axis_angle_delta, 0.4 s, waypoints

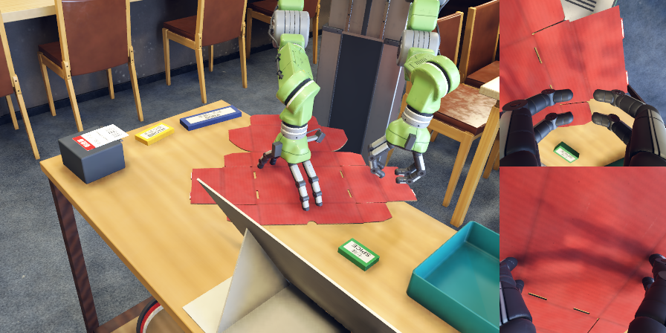R 493 55 0, 1 0 -100, 45 89 0, 126, tips 19 -96 131, 18 97 132, -18 96 132, -18 -97 132. L 393 264 56, 11 -15 -98, -33 93 -18, 26, tips 19 21 131, 18 -21 130, -18 -21 130, -18 21 131. Base. Camera 1336 441 672, -72 -42 -56, -53 85 4

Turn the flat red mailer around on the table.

right position: 0.3 -2.7 -0.8; rotation: -0.02 0.04 -1.00 11.5; thumb: -0.1 0.2 0.1; index: 0.0 -0.5 0.3; middle: 0.0 -0.4 0.3; ring: 0.0 0.3 0.2
left position: 2.0 -0.8 0.7; rotation: 0.02 -0.06 -1.00 12.5; thumb: 0.0 0.0 0.0; index: 0.0 0.0 0.0; middle: 0.0 0.0 0.0; ring: 0.0 0.0 0.0
base: 0.0 0.0 0.0
